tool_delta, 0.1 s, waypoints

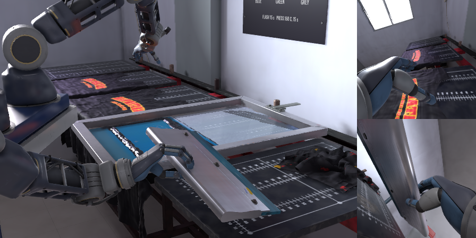R 6 379 859, 91 41 4, 41 -91 10, 17, tips 15 24 104, 18 53 105, 5 54 104, -10 52 102. L -129 288 1775, 26 79 56, 78 17 -60, 81, tips 12 11 103, 18 -89 104, 3 -90 106, -11 -90 102. Camera 1379, -1 30 95, 100 3 0

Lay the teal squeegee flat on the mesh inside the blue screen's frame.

R504509507500500500486t504535482i499479491m500490496r500495498 L500501499499501501500t500500500i500500500m500500500r501500500
